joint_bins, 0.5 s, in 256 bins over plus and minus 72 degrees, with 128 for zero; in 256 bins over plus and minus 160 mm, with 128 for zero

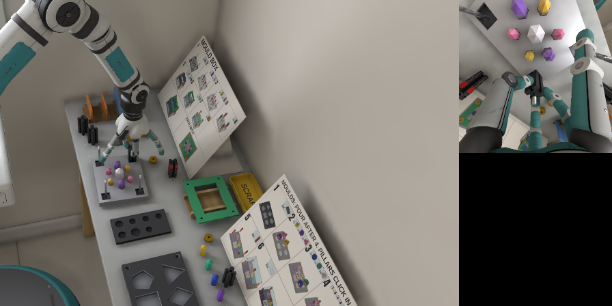R joints -21 46 107 0 27 -65, 524 184 70, 0 0 -100, 7 100 0, 23, tips 0 -19 147, 97 -32 142, 10 16 146, -12 16 146, -89 -29 145. Torso joints 780. Base. Camera 204 -952 1335, 36 60 -72, 92 -36 15

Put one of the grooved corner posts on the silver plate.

128 128 128 128 128 128 59 128 119 128 131 126 125 133 136 128 123 135 129 121 126 125 128 128 128 128
